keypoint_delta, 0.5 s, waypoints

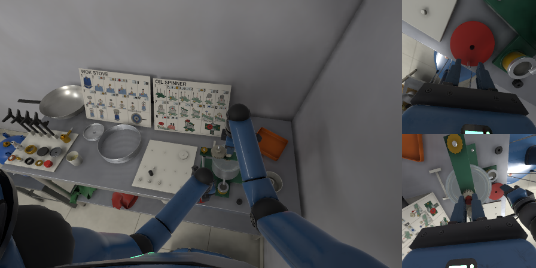R 126 721 439, 1 100 1, -22 1 -98, 17. L 10 910 296, 0 100 0, 98 0 22, 37. Base. Camera 951, 0 81 58, 100 0 0

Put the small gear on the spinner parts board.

R570512440507501476491500523 L510414516493501517506501486 B500500500
